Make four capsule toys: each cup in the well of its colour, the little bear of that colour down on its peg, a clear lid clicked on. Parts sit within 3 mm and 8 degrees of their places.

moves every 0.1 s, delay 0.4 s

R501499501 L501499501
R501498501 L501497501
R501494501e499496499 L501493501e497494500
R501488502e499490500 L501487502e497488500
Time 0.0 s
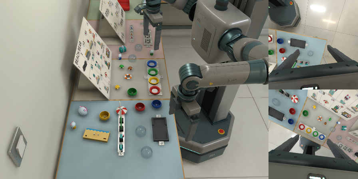C546 R521703530500600500464500593128e491650608 L545715404500600500536500407128e630643413

R501480502e499482500 L500480502e497481500
R501474502e500477499 L501474502e497476500
R501469501e500473499 L501468501e497472501
R501467501e501472499 L501466501e497471501
R500469501e500473499 L500468501e497472501
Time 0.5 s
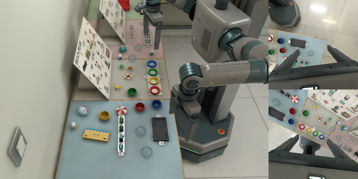C546 R521701530500600500464500593128e491647608 L545713404500600500536500407128e630639413

R500471502e500474499 L500470502e497473500
R500472502e499474499 L500471502e497473500
R500472502e499474499 L501471502e497472500
R501471501e499474499 L501471501e497472500
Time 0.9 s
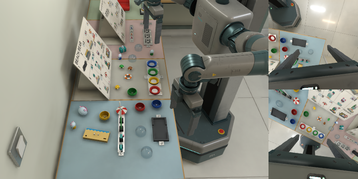C546 R522691530500600500464500593128e491637608 L545703404500600500536500407128e630630414

R501473501e499474499 L501473501e497473500
R501472501e499474499 L501472501e497473500
R501473502e499474499 L501472502e497473500
R501472502e499474499 L501472502e497473500
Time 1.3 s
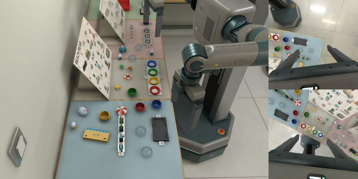C546 R521682530500600500464500593128e491628608 L545693404500600500536500407128e630621414

R501473502e499475499 L501472502e497473500
R501472501e500474499 L501472501e497473500
R501472501e500475499 L501471501e497473500
R501473501e500475499 L501472501e497474500
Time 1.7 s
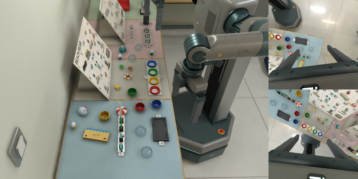C546 R521673530500600500464500593128e491619608 L545684404500600500536500407128e630612414

R500474502e499476499 L501473502e497474500
R500474502e499476499 L500474502e497474500
R500476502e498477499 L500476502e497475499
R501481502e498480499 L501481502e497478498
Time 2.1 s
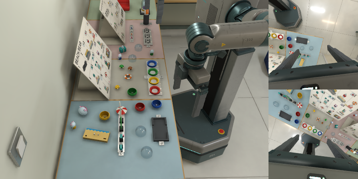C546 R522664530500600500464500593128e491610608 L545675404500600500536500407128e630603414

R501488501 L501487502
hold
hold
hold
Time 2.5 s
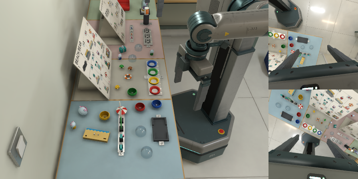C546 R521655530500600500464500593128e491602608 L545667404500600500536500407128e630594413

R501498502
hold
hold
hold
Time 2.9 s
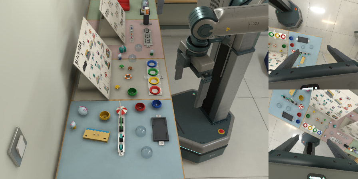C546 R521654530500600500464500593128e491600608 L545665404500600500536500407128e630593413

Le495490505
Le493480511
Le491473517
Le490471520
Le488471521
Le488474519
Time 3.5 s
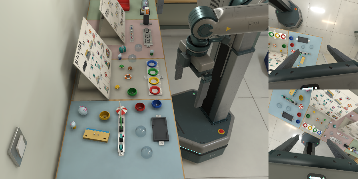C546 R521653530500600500464500593128e491600608 L545665404500600500536500407128e630590415

hold
hold
hold
L501499501
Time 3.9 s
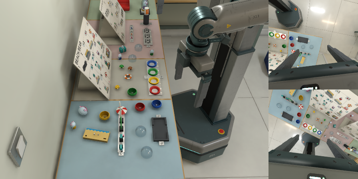C546 R521653530500600500465500593128e491600608 L545665404500600500536500407128e627580421

hold
hold
R497504511500501500500 L511498506500502500500
R494510521500503500500 L524497510500505500500
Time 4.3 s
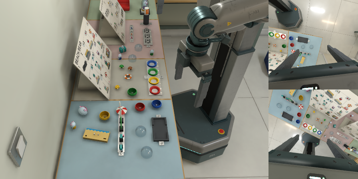C546 R521653530500600500464500593128e491600608 L545665404500600500536500407128e627578423

R489517534500505500500 L541498515500509500500e541504499
R485522545499507500500 L555500519499513500460e555509498
R481527555499509500500 L566507521500517500460e566519496
R479531561500511500500 L571514520500520500460e569523497
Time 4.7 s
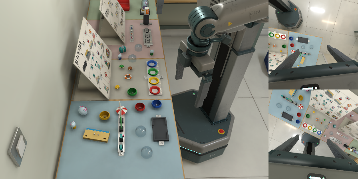C546 R520655532500600501465500594128e490601610 L548665405500600500534500406128e630579422

R479534563501513500500 L572524516500522499484e568530498
R479534563501514500500 L569533513500524499500e564534499
R480535565500515500500 L564545511500525499500e557539499
R482535567500515500500 L558555510500527499500e548536501
